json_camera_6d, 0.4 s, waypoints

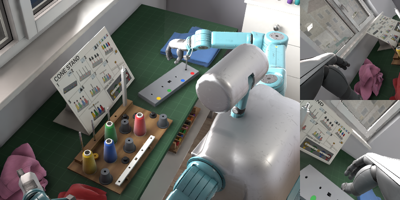R 105 -182 1800, -14 61 78, -68 -63 37, 19, tips 15 30 125, 24 63 125, 7 64 125. L -351 278 1214, -19 46 87, 52 79 -31, 96, tips 15 12 123, 21 -106 124, 4 -106 125. Base. Camera 2034, 0 -73 -69
{"right": {"position": [0.105, -0.182, 1.800], "rotation": [-0.716, 0.479, -0.508, -0.683, -0.629, 0.371], "gripper": 0.019, "thumb": [0.015, 0.030, 0.125], "index": [0.024, 0.063, 0.125], "middle": [0.007, 0.064, 0.125]}, "left": {"position": [-0.351, 0.278, 1.214], "rotation": [0.830, -0.397, 0.392, 0.525, 0.794, -0.307], "gripper": 0.096, "thumb": [0.015, 0.012, 0.123], "index": [0.021, -0.106, 0.124], "middle": [0.004, -0.106, 0.125]}, "base": [0.000, 0.000, 0.000]}

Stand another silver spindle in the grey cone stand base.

{"right": {"position": [0.008, -0.103, 1.716], "rotation": [-0.478, 0.603, -0.639, -0.861, -0.466, 0.204], "gripper": 0.020, "thumb": [0.015, 0.030, 0.125], "index": [0.024, 0.063, 0.125], "middle": [0.007, 0.064, 0.125]}, "left": {"position": [-0.352, 0.278, 1.214], "rotation": [0.830, -0.397, 0.392, 0.525, 0.794, -0.307], "gripper": 0.096, "thumb": [0.015, 0.012, 0.123], "index": [0.021, -0.106, 0.124], "middle": [0.004, -0.106, 0.125]}, "base": [0.000, 0.000, 0.000]}
